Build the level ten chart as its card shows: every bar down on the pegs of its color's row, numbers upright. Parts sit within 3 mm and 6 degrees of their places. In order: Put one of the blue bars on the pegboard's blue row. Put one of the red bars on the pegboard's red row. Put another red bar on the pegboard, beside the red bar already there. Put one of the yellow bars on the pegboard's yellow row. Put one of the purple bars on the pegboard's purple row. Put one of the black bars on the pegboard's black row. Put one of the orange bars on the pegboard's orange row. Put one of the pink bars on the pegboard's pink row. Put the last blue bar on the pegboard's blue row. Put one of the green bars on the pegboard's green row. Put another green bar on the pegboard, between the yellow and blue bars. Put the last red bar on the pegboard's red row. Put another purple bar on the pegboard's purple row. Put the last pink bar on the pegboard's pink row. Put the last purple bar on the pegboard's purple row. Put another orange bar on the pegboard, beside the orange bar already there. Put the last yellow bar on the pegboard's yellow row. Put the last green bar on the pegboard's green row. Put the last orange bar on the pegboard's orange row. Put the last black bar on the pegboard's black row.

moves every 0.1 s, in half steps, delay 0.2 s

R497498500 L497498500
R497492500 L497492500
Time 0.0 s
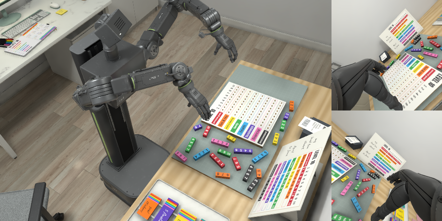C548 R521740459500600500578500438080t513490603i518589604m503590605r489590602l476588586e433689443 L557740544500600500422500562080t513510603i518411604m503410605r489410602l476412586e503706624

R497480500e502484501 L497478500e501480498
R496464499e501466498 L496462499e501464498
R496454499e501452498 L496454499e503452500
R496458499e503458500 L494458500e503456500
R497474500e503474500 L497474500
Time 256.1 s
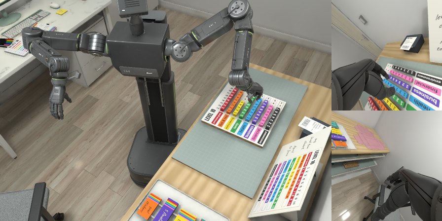C548 R374746476500600500479500402080t513490603i518589604m503590605r489590602l476588586e329705557 L588767495501600500411501455013t513479604i513442605m505464563r492466555l482467550e571682547

hold
hold
hold
hold
hold
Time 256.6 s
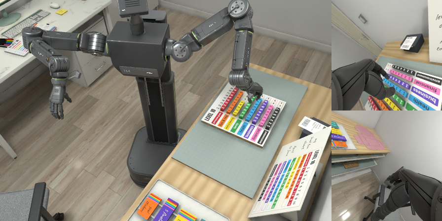C548 R374746476500600500479500402080t513490603i518589604m503590605r489590602l476588586e329705557 L588767495500600500411500455013t513479604i513442605m505464563r492466555l482467550e571681547

hold
hold
hold
hold
hold
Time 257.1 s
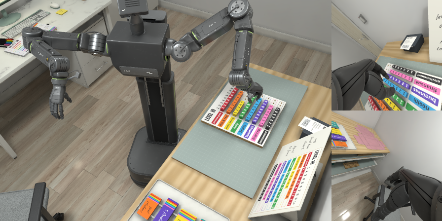C548 R374746476500600500479500402080t513490603i518589604m503590605r489590602l476588586e329705557 L588767495500600500411500455013t513479604i513442605m505464563r492466555l482467550e571681547

done
